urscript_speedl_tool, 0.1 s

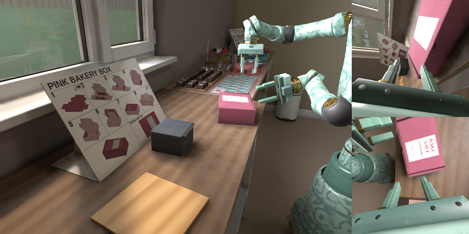R 346 248 1134, -6 94 -34, -98 0 18, 50. L 352 309 955, -96 28 0, 28 96 -5, 50. Base. Camera 425, 0 39 92, 100 0 0

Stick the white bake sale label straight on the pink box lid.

speedl(in_tool([0.000, 0.000, 0.000, 0.00, 0.00, 0.00]), a=5) # right
rq_move(139) # right
speedl(in_tool([0.000, 0.000, 0.000, 0.00, 0.00, 0.00]), a=5) # left
rq_move(138) # left
set_base([0.000, 0.000, 0.00])
